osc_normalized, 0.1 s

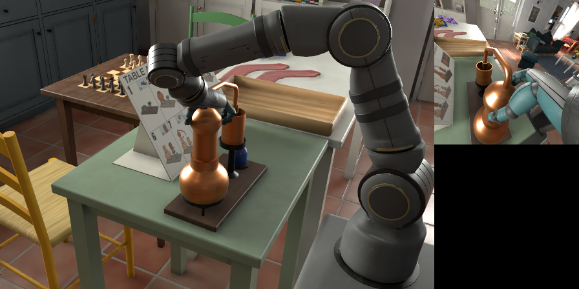R 455 -83 240, 33 -34 -88, -74 -67 -1, 67, tips 13 -1 104, 21 78 105, 5 78 105. Base. Camera 86 676 645, 36 -80 -48, -90 -43 4

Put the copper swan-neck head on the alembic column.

[-0.012, 0.008, 0.019, 0.000, 0.000, 0.000, -0.75, 0.001, -0.006, 0.000, 0.000, 0.000, 0.000, 0.000, 0.000, 0.000, 0.000, 0.000, 0.000]
